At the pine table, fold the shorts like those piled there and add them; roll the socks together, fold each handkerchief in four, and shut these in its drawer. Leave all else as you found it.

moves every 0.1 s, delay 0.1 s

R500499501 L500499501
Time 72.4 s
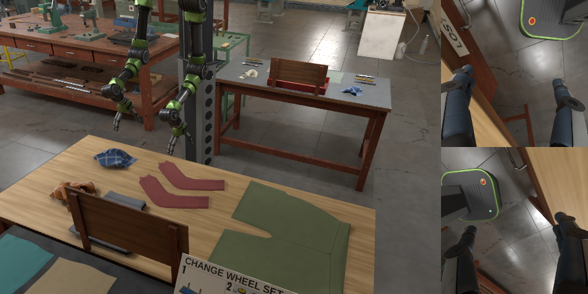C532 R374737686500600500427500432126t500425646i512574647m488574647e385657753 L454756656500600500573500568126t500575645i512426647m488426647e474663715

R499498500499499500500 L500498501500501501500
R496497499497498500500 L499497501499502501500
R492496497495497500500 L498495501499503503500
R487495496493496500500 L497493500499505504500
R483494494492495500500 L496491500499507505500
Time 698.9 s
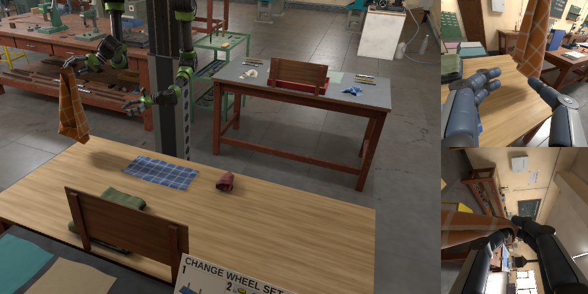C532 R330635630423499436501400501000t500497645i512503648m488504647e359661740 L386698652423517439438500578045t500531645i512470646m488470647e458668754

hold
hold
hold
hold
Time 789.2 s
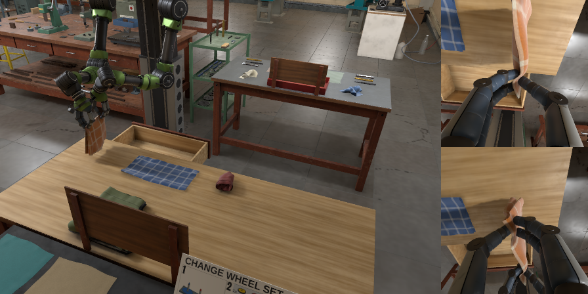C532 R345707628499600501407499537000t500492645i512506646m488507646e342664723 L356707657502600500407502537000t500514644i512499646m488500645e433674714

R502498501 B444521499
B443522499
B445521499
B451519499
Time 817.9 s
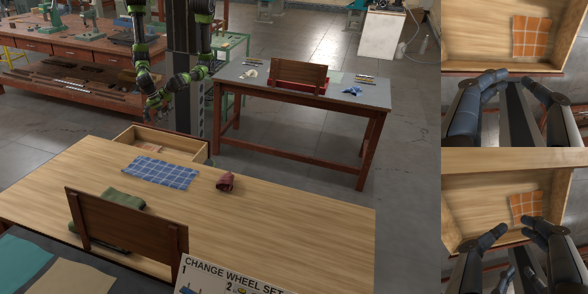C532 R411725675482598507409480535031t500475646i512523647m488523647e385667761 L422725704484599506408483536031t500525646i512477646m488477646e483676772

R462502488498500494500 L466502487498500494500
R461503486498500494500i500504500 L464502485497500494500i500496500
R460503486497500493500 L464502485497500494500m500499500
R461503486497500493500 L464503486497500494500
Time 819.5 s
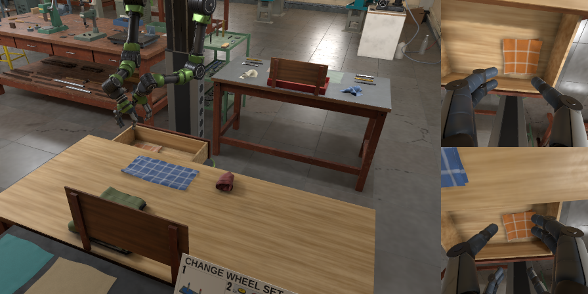C532 R380728663499600500407499536055t500463646i512536647m488536647e372664755 L394728692501600499407501537056t500537645i512464646m488464646e468676750

B512516500
B518524500
B523532501
B529538501
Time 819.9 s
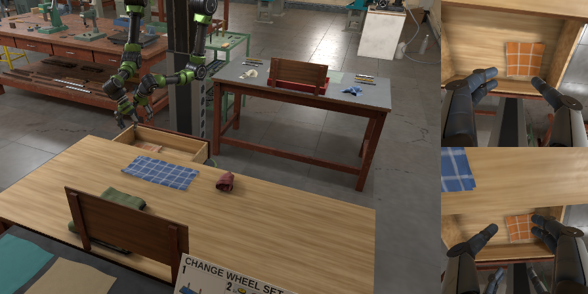C532 R385728655499600500407500536055t500463646i512536647m488536647e379664744 L399728684502600499407502537056t500537645i512464646m488464646e474676740

B533544501
B536548501
B538551501
B539553500
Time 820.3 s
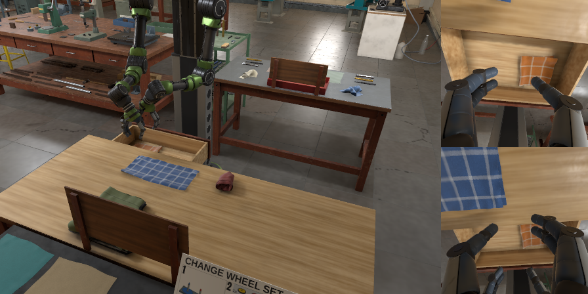C532 R399728633499600500407499536055t500463646i512536647m488536647e392664722 L413728662501600499407502536056t500537645i512464646m488464646e488676718

B540553500
B539552501
B537551501
B535548501
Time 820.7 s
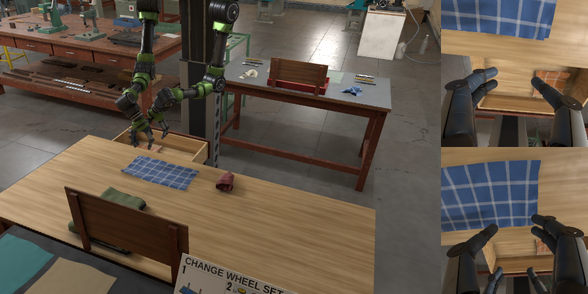C532 R415728608499600500407499536055t500463646i512536647m488536647e408664698 L429728637501600500407501536056t500537645i512464646m488464646e504676693

B532542501
B527536501
B522530500
B517522500
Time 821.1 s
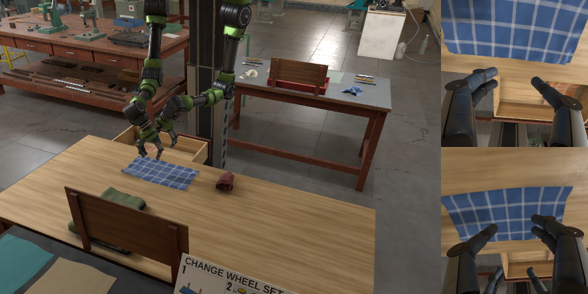C532 R427728589499600500407499535055t500463646i512536647m488536647e419664681 L441728618501600500407501536056t500537645i512464646m488464646e515676676

B511514500
hold
hold
hold
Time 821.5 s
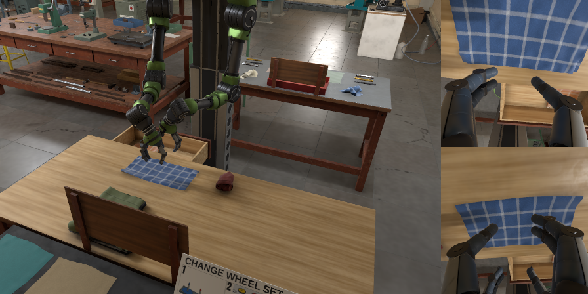C532 R430728584499600500407499536055t500463646i512536647m488536647e421664677 L444728613501600500407501536056t500537645i512464646m488464646e517676672

hold
hold
hold
hold
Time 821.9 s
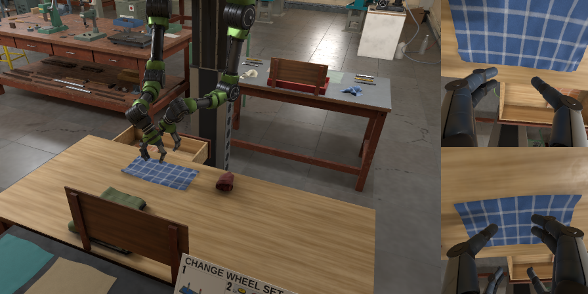C532 R430728585499600500407499536055t500463646i512536647m488536647e421664677 L444728614501600499407502536056t500537645i512464646m488464646e517676672

hold
hold
hold
hold
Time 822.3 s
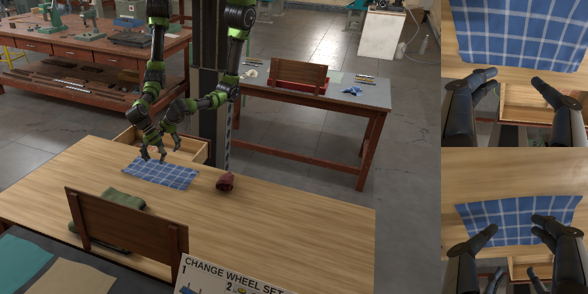C532 R430728584499600500407499536055t500463646i512536647m488536647e421664677 L444728613501600499407501536056t500537645i512464646m488464646e517676672

hold
hold
R500502501 L500502501
R499504501 L499504501
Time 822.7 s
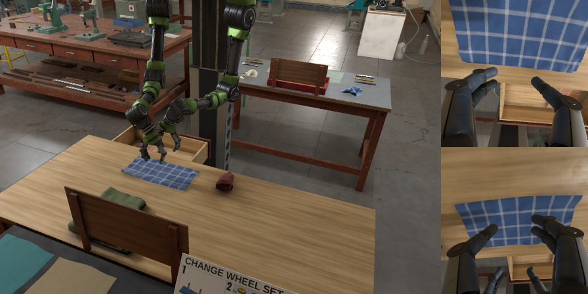C532 R430728584499600500407499536055t500463646i512536647m488536647e421664677 L444728613501600499407501536056t500537645i512464646m488464646e517676672

R499508501 L497508501
R498512501 L496512500
R498516500 L495515499
R498518500 L494518499
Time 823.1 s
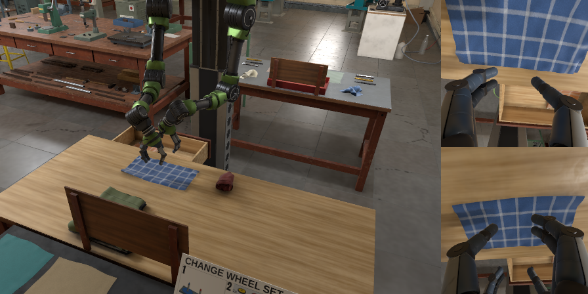C532 R430732584499600500407499536055t500463646i512536647m488536647e421664676 L443732613501600500407502536056t500537645i512464646m488464646e516675671

R498519500 L494519500
R498519500500501500500 L495519500
R498519500 L496519500
R499519501 L497519500
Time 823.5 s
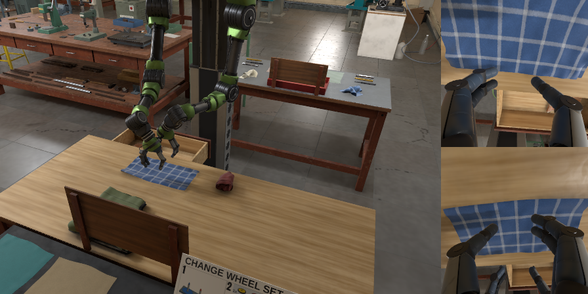C532 R429739584499600501407499536055t500463646i512536647m488536647e420662674 L441738613502600500407502536056t500537645i512464646m488464646e515675670

R499519501 L498520500
R500519501 L499520501
R500519501 L500520501
R500519501 L500520501
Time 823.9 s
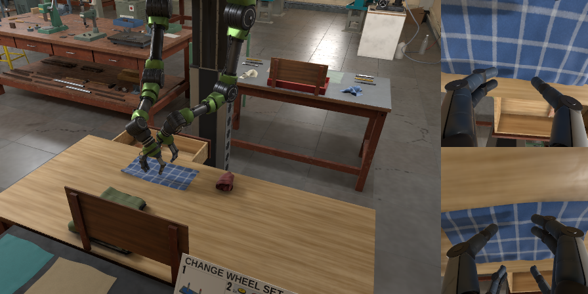C532 R428746584499600501407499536055t500463646i512536647m488536647e420660671 L440745613502600500407502536056t500537645i512464646m488464646e514675669

R500518501 L500518501
R500516501 L500516501
R500512501 L501513501
R500509502 L501509501
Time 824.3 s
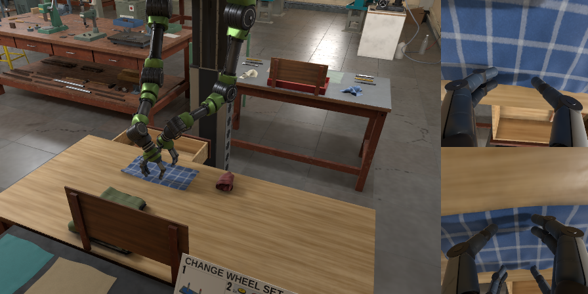C532 R428752584499600501407499536055t500463646i512536647m488536647e420658667 L440752613501600500407502536056t500537645i512464646m488464646e513674668

L500505501
L500502501
hold
Rt500499500
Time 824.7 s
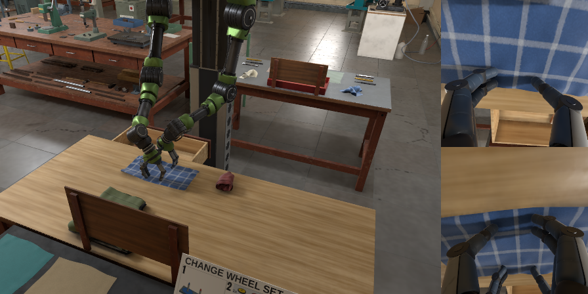C532 R428753584499600500407499536055t500463645i512536647m488536647e419657666 L440753613501600499407501536055t500537645i512464646m488464646e512674668

Rm500501500
hold
hold
R501501501 L501502501499500499500
L501502501499500498500t500501501
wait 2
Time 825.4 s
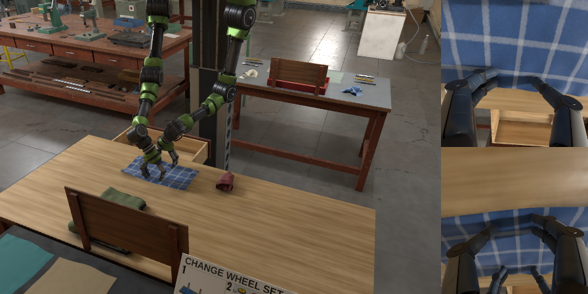C532 R428753584499600500407499536055t500463645i512536647m488536647e419657666 L440753613502600499407502536055t500537645i512464646m488464646e512674668

R500501502
hold
Lt500502500
Rt500503500i500496500m500496500 L501503501500500499500t500496500i500504500m500504500
Rt500505500i500495500m500495500 Lt500495500i500505500m500505500
hold
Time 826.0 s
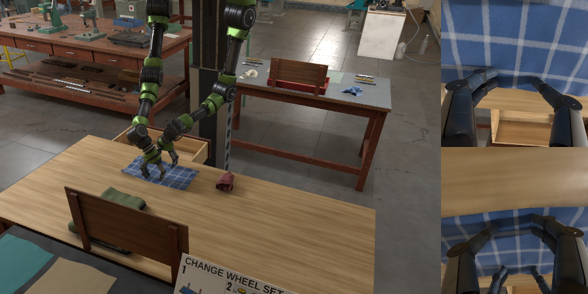C532 R428753584499600500407499536052t500465645i512534647m488534647e419657666 L440753613501600499407502536052t500535645i512467647m488466646e512674668

Rt500505500i500495500m500495500 Lt500495500i500505500m500505500
Rt500505500i500495500m500495500 Lt500495500i500505500m500505500
Ri500495500m500495500 Lt500495500i500505500m500505500
Rt500505500i500495500m500495500 L502502501t500495500i500505500m500505500
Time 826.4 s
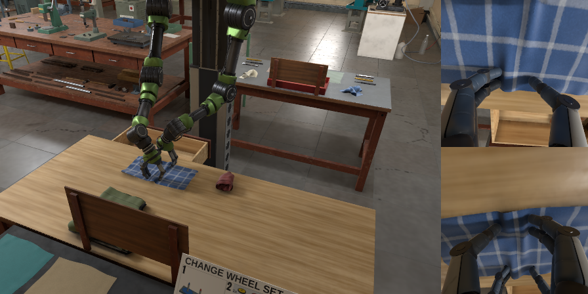C532 R428753584499600500407499536042t500470645i512529647m488529647e419657666 L440753613501600499407502536043t500532645i512472647m488471646e512674668

Rt500505500i500495500m500495500 Lt500495500i500505500m500505500
Ri500495500m500495500 Li500505500m500505500
Rt500505500i500495500m500495500 Lt500495500i500505500m500505500
Rt500504500i500495500m500495500 Li500505500m500505500
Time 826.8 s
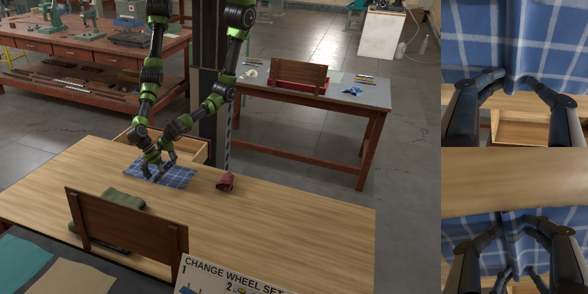C532 R428753583499600500407499536032t500474645i512524647m488524647e419657666 L440753613502600499407502536033t500528645i512478646m488477646e512674668

Rt500504500i500495500m500495500 Lt500496500i500505500m500505500
Rt500504500i500495500m500495500 Lt500496500i500505500m500505500
Rt500504500i500495500m500495500 Lt500496500i500505500m500505500
Rt500504500i500495500m500495500 Lt500496500i500505500m500505500
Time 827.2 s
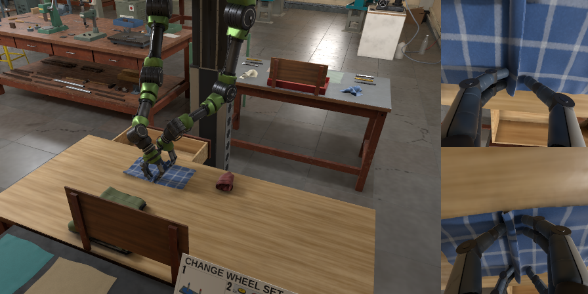C532 R428753584499600500407499536022t500479645i512518647m488519647e419657666 L440753613502600499407502536023t500523645i512484647m488482646e512674668

Rt500504500i500495500m500495500 Lt500496500i500505500m500505500
Rt500504500i500495500m500495500 Lt500496500i500505500m500505500
Rt500504500i500495500m500495500 L501502501i500505500m500505500
Rt500504500i500495500m500495500 Lt500496501i500505500m500505500
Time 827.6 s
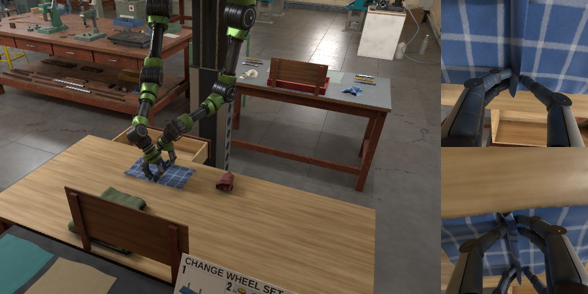C532 R428753584499600500407499536014t500483645i512513647m488514647e419657666 L440753613502600499407502536015t500520645i512489647m488487647e512674668

Rt500504500i500495500m500495500 Li500505500m500505500
Rt500505500i500494500m500495500 Lt500496500i500505500m500505500
Rt500505500i500494500m500495500 Lt500495500i500506500m500505500
Rt500505500i500494500m500495500 Lt500495500i500506500m500505500
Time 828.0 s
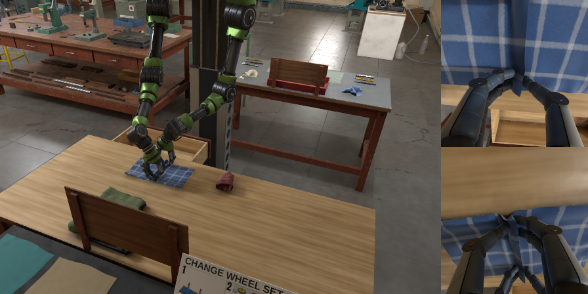C532 R428753584499600500407499536005t500486646i512508647m488509647e419657666 L440753612502600499407502536007t500516645i512493647m488492647e512674668

Rt500506500i500494500m500494500 Lt500495500i500507499m500506500
Rt500506500i500494500m500494500 Lt500495500i500503499m500506500
Rt500504499i500494499m500494499 Lt500498499m500504499
Rt500513494i500489495m500490495 Lt500487495i500512495m500510495
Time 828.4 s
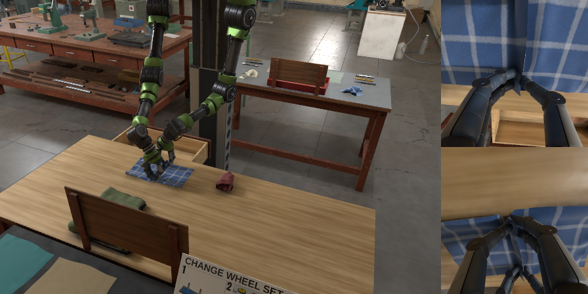C532 R428753583499600500407499536000t500489647i512504648m488505648e419657666 L440753612502600499407502536002t500514646i512495648m488494648e512674667

Rt500524487i500481490m500482490 Lt500477488i500520490m500518490
Rt500531481i500476486m500476486 Lt500470482i500526485m500524486
Lt500472484i500525486m500523487
Rt500529482
